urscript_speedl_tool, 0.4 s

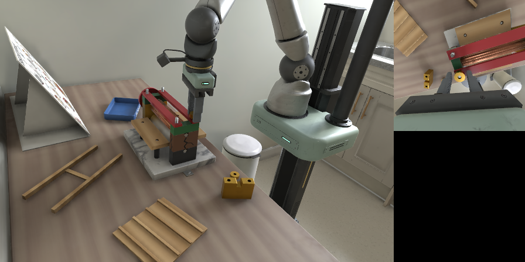R 21 339 670, 0 100 0, -31 0 95, 35. Base. Camera 506, 4 50 86, 100 -8 0

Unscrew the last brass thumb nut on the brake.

speedl(in_tool([0.001, 0.000, -0.001, 0.00, 0.00, 0.28]), a=5)
rq_move(172)
set_base([0.000, 0.000, 0.000])
